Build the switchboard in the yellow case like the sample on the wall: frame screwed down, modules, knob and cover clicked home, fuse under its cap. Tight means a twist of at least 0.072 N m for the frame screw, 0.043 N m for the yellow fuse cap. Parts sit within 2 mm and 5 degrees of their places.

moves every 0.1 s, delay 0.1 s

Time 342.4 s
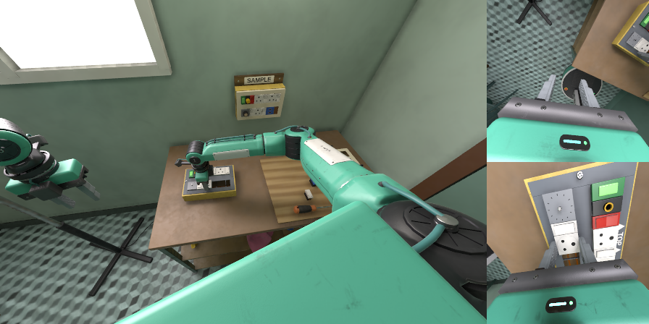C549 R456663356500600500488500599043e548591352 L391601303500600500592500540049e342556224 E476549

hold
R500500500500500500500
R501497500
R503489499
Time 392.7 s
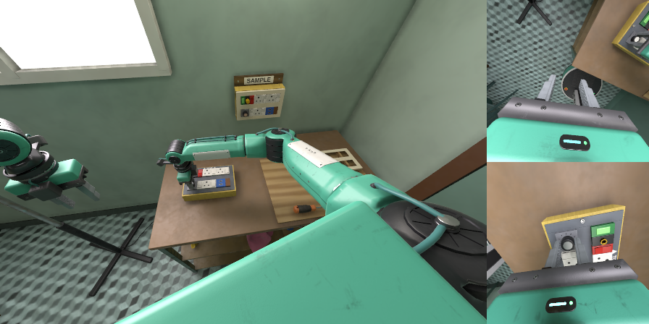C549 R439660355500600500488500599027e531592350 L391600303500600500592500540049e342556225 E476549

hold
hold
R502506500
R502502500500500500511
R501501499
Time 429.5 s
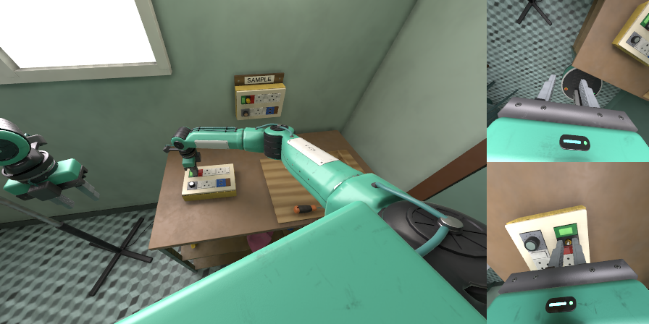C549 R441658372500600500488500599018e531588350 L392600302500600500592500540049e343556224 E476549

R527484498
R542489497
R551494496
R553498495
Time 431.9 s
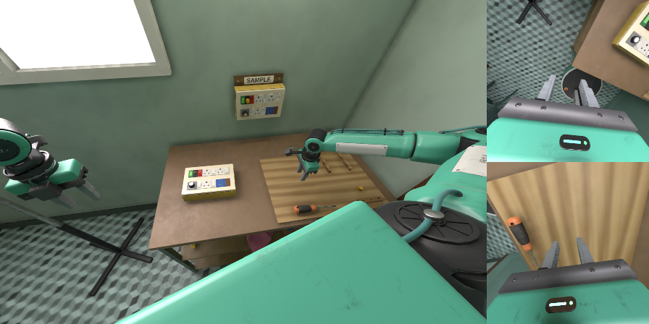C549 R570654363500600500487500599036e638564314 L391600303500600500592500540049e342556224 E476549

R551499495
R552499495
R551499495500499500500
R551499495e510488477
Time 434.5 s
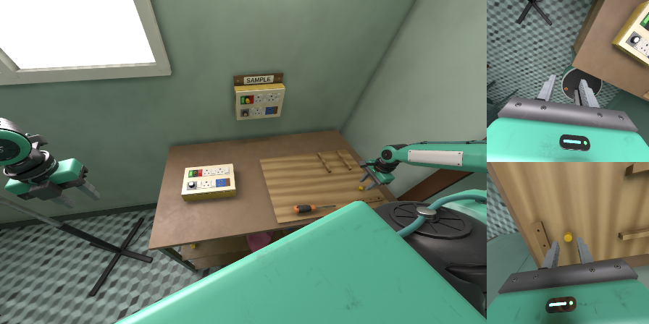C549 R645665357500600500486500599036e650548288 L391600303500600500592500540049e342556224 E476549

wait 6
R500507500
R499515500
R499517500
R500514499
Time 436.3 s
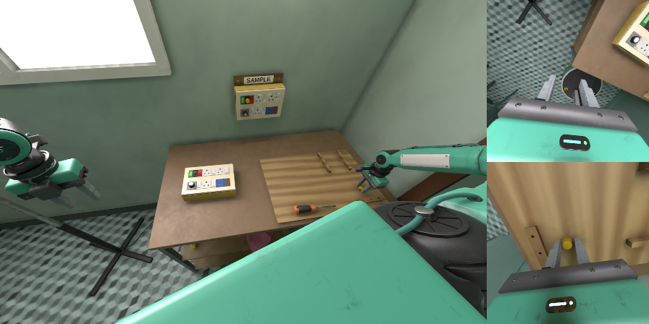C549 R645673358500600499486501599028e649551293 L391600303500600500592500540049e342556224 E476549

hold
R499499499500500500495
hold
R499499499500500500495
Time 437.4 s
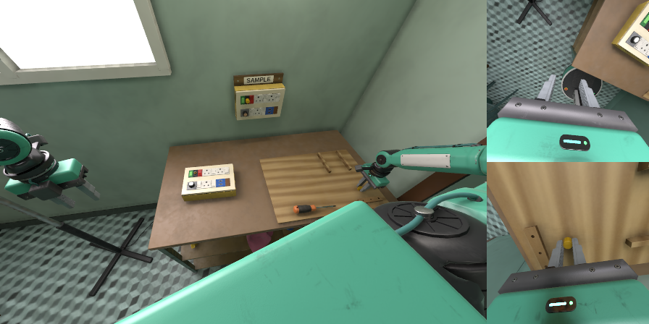C549 R645673358500600500486500599018e649551293 L391600303500600500592500540049e342556224 E476549

R497463498500493500500e506490479
R492456498500487500500
R476462500500485500500
R460474502500484500500
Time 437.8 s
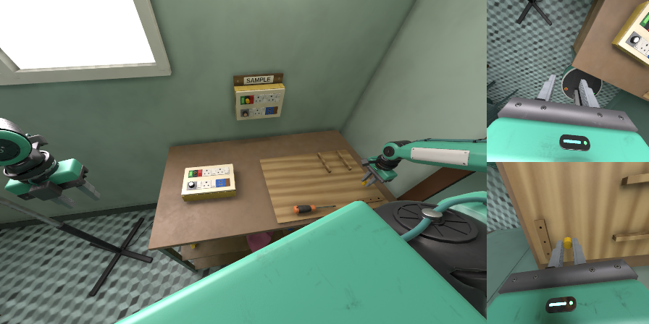C549 R642656358500600500472500596018e651545283 L391600303500600500592500540049e342556225 E476549

R450487504500484500500
R447496503500484500500
R446499503500484500500
R447499503500484500500
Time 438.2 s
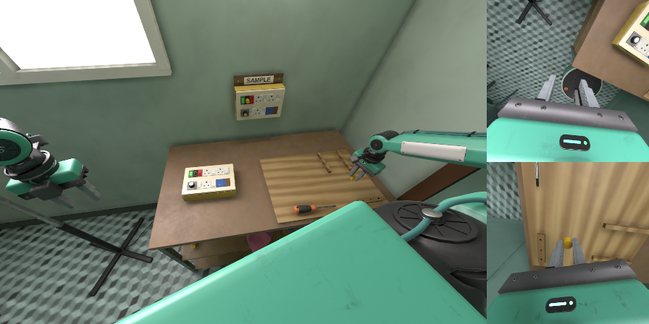C549 R621651360501600500449500586018e650547287 L391600303500600500592500540049e342556224 E476549

R446499502500483500500
R446499503500484501500
R446499503500484501500
R446499503500484500500
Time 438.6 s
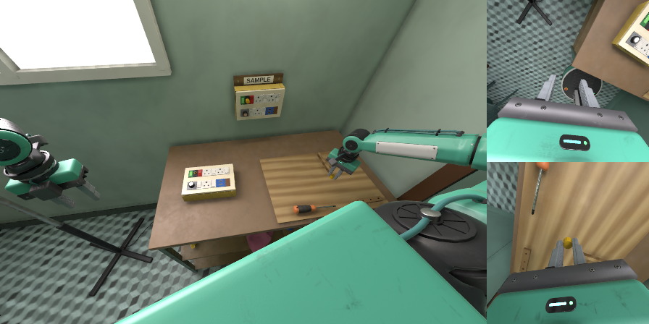C549 R600651361500600500432500573018e648552295 L391600303500600500592500540049e342556224 E476549

R446499503500484500500
R446499503500484500500
R446499503500484500500
R447499502500484500500e476520535
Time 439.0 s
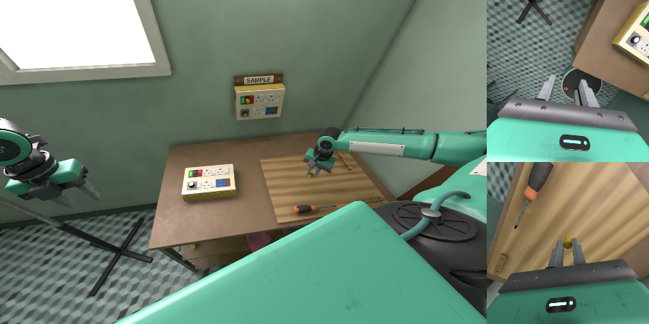C549 R573652363500600500414500551018e639563312 L391600303500600500592500540049e342556224 E476549

R446499503501484501500e473518535
R447498503501484501500e469518535
R447499503500484500500e467517535
R447499503500484500500
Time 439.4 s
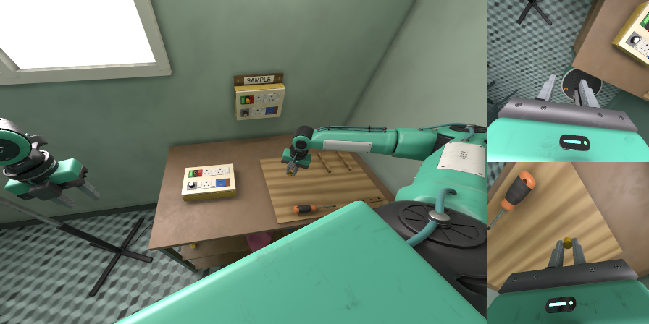C549 R552651365500600500405500531018e631569323 L391600303500600500592500540049e342556224 E476549

R447498503500484500500
R447499503500484500500
R446499503501484500500
R447499503501484501500
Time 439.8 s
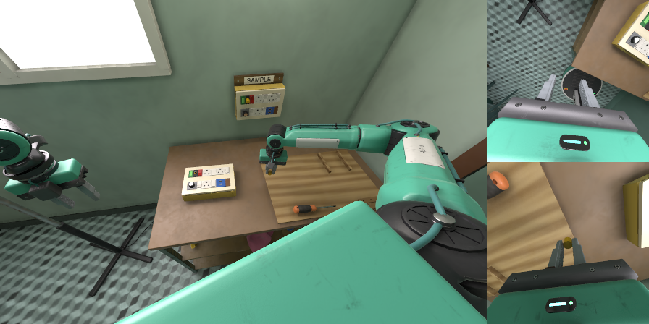C549 R525651366500600500400500503018e609577340 L391600303500600500592500540049e342556224 E476549

R447499503500484501500
R447499503500484500500
R447498503501484500500e449505520
R447498503501484500500e449504517
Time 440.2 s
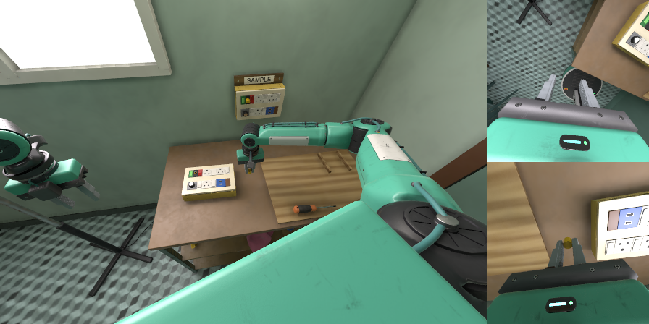C549 R501651368500600500402500478018e588581350 L391600302500600500592500540049e342556224 E476549

R447499503500484501500e447504514
R447500503500484501500
R447499503501484501500
R447498503501484500500
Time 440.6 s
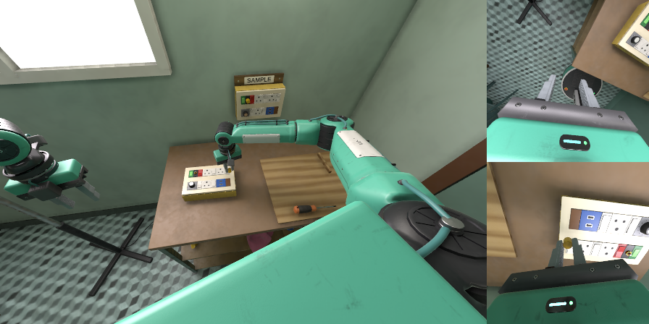C549 R477652370500600500411500454018e565583355 L391600302500600500592500540049e342556224 E476549

R447498503500484500500
R448499503500485501500
R451500503501485501500
R455501503501486501500
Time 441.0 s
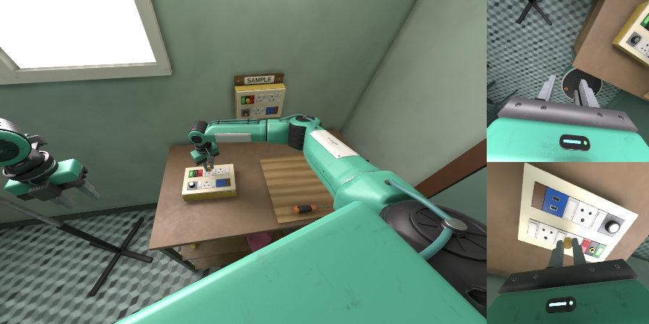C549 R453652371500600499425500434018e541583354 L392600302500600500592500540049e343556224 E476549

R467505502501491501500
R481507501e476502494
R493505501e487500497
hold
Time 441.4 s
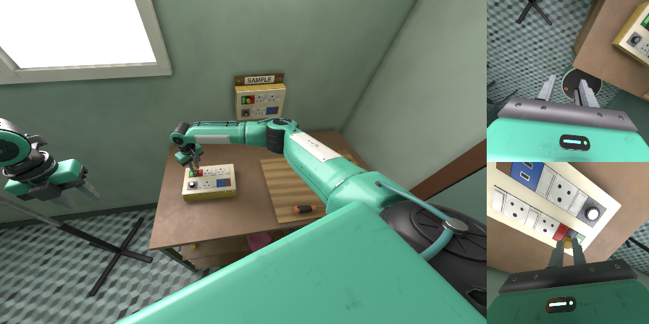C549 R440654372500600500433500426018e530583352 L392600302500600500592500540049e343556224 E476549

hold
R502499499500500500500
hold
hold
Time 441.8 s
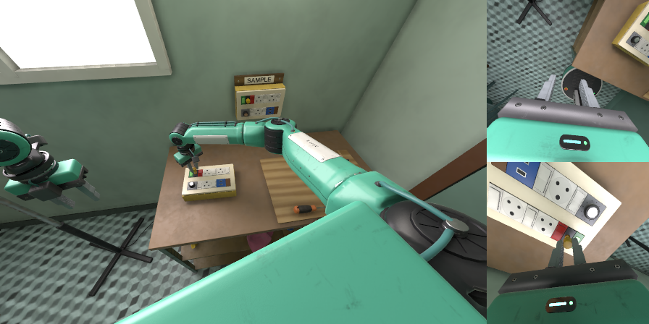C549 R440654373500600500432500426018e530583352 L392600302500600500592500540049e343556224 E476549

hold
hold
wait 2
R503499500
hold
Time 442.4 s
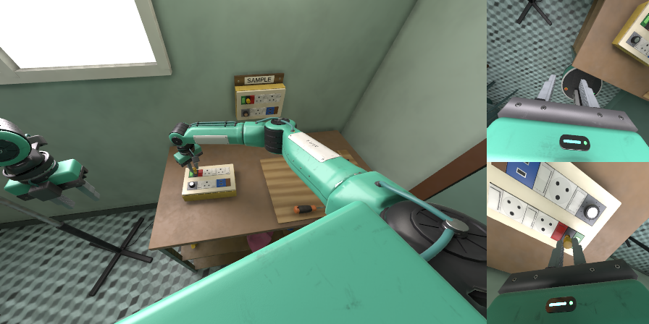C549 R440654373500600500432500426018e530583352 L392600302500600500592500540049e343556224 E476549

hold
hold
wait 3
R501503499500499500500
R500506499
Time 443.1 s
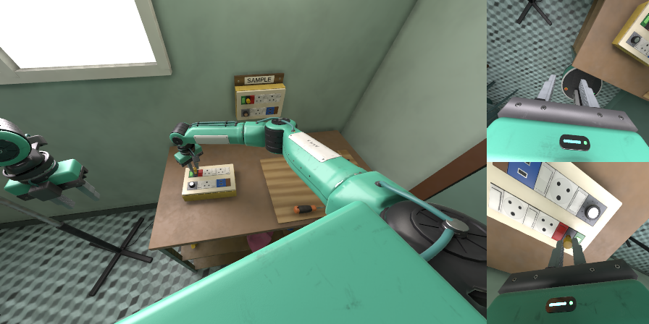C549 R440655373500600500433500426018e530584352 L392600302500600500592500540049e343556224 E476549

R500506499
R500506500
R501506500
R502505499
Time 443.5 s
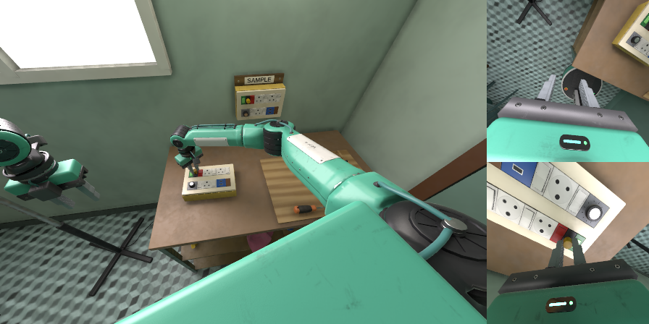C549 R440658373500600500433500426018e529585351 L392600302500600500592500540049e343556224 E476549

R502503499
hold
hold
R501501499500523500500
R501501499500546500500
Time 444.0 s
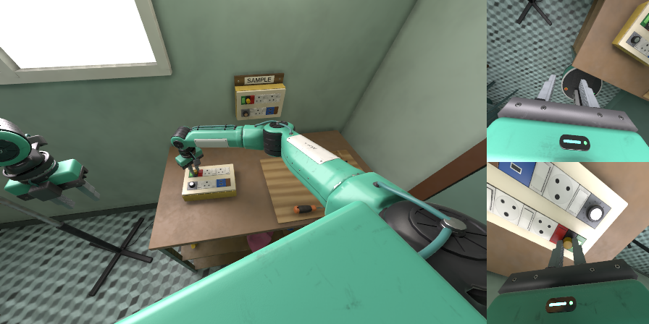C549 R440659373500600500433500426018e529586351 L392600302500600500592500540049e343556224 E476549

R501501499500553500500e498506497
R501501499500554500500
R501501499500554500500
R501501499500555500500
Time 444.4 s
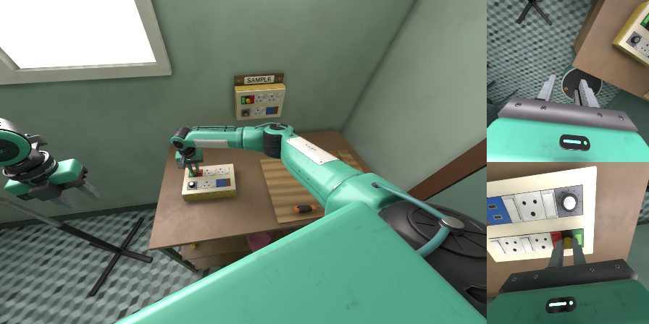C549 R440659373500600500400500502018e529589350 L392600302500600500592500540049e343556224 E476549

R501501499500554501500e499507497
R501501498500555501500
R501501498500554500500
R501501499500554500500
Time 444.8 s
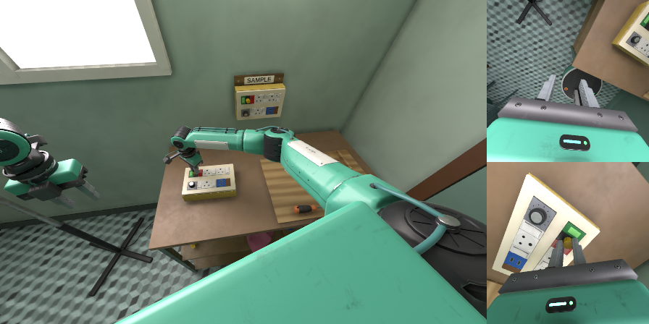C549 R440659373500600500427500568018e530591349 L392600302500600500592500540049e343556224 E476549

R501501499500554501500e497507497
R501501499500554501500
R501501499500555500500
R500501499500555500500
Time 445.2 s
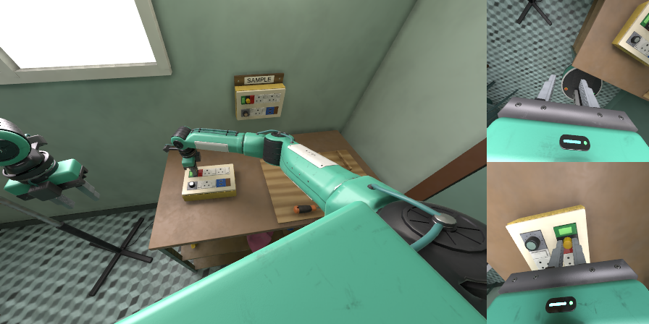C549 R440659373500600500511500599018e529596347 L392600302500600500592500540049e343556224 E476549

R500501499500555501500
R500501499500554501500e498509495
R500501499500554501500
R501501499500554501500
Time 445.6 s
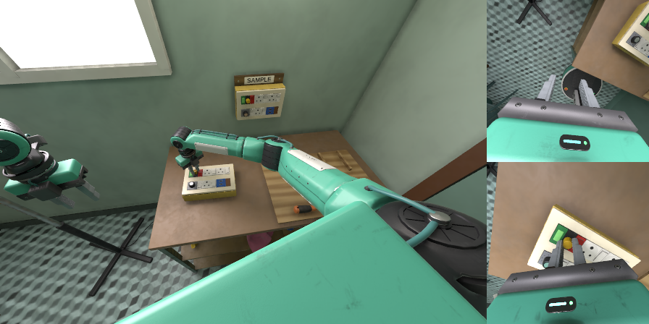C549 R440659373501600500581500559018e529600345 L392600302500600500592500540049e342556224 E476549

R501501499500554501500
R501501499500554500500e495509493
R501501499500554500500
R501501499500555501500
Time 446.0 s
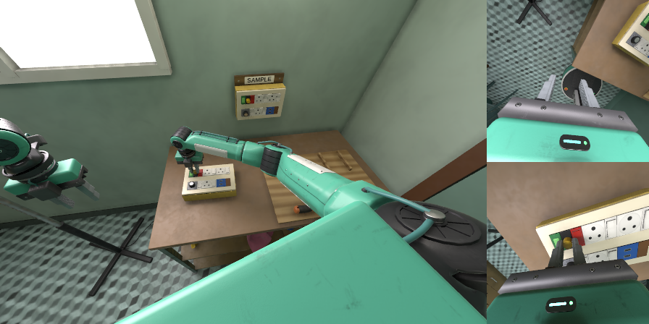C549 R440659372500600500598500480018e528605342 L392600302500600500592500540049e343556224 E476549

R501501500500554501500e495511492
R501501500500554500500
R501501499500554500500
R501501499500551501510e495509492
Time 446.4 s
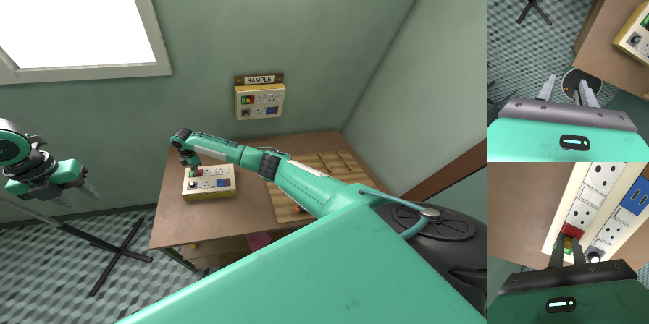C549 R440659373500600500552500414018e526610338 L392600302500600500592500540049e343556224 E476549

R501501499500531501509
R501500500500511500500
hold
R501498499500496500500
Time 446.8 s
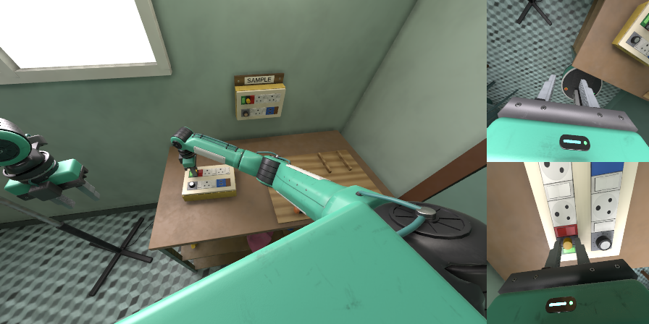C549 R440660373500600500515500401027e526611337 L392600302500600500592500540049e343556224 E476549

R502498499500478500500
R502499499500459500500
R501499500500451501500
R501499500500449501500e503488509
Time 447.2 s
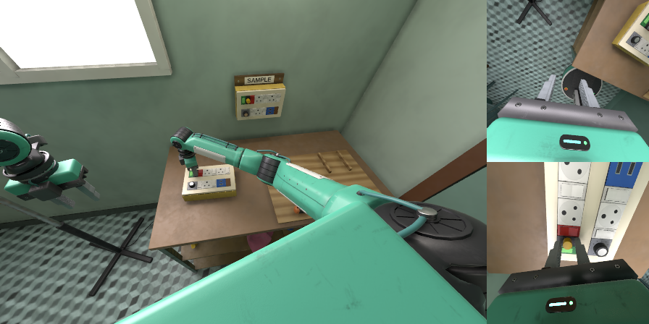C549 R440660372500600500555500416027e527609339 L392600302500600500592500540049e343556224 E476549

R502499499500449500500
R502498499500450500500
R501498499500449500500
R501498500500449500500e500487507
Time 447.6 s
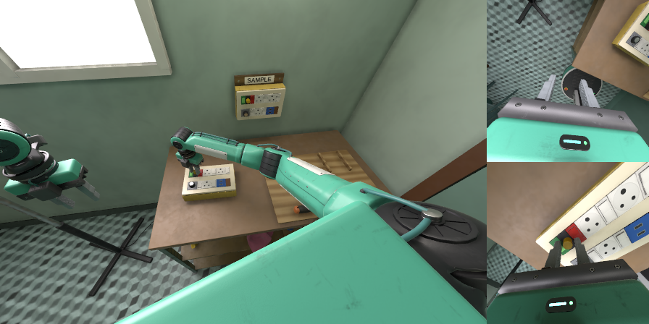C549 R440660372500600500598500480027e529604342 L392600302500600500592500540049e343556224 E476549

R502499500500449500500
R502499500500450500500
R501499499499450500500
R501498499500449500500
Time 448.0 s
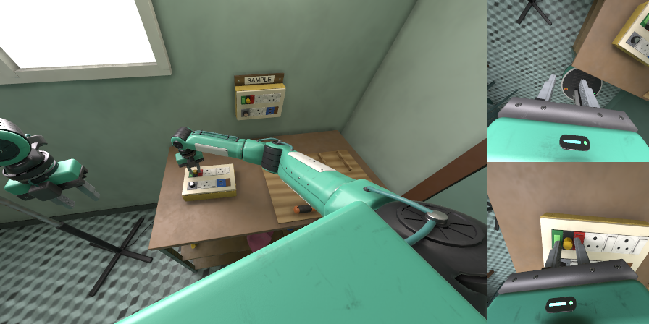C549 R440660372500600500589500546027e529600344 L392600302500600500592500540049e343556224 E476549

R501499500500449500500e499489505
R502499499500449500500
R502498500500450500500
R501499500500449500500
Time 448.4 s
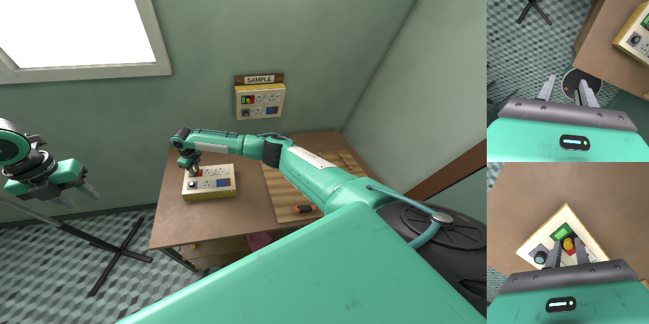C549 R440659372500600500530500596027e530596347 L392600302500600500592500540049e343556224 E476549

R501499500500449500500e497490503
R501499500500450500500
R502499499500449500500
R501499499500449500500
